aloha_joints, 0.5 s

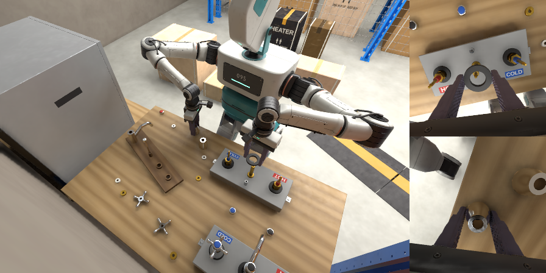R joints 106 41 -116 133 -91 71 158, 312 -149 18, 0 0 -100, 93 37 0, 47. L joints 118 57 -97 119 -69 96 -115, 373 234 184, 1 0 -100, 5 -100 0, 54. Torso joints 341. Base. Camera 820 395 870, -46 -43 -78, -66 75 -3
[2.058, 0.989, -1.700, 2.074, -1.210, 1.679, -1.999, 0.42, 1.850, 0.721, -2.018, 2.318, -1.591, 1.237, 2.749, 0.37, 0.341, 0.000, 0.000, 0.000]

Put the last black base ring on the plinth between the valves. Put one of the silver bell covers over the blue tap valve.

[1.927, 1.047, -1.758, 2.171, -1.357, 1.569, -1.975, 0.34, 1.851, 0.720, -2.018, 2.318, -1.590, 1.238, 2.750, 0.28, 0.341, 0.000, 0.000, 0.000]
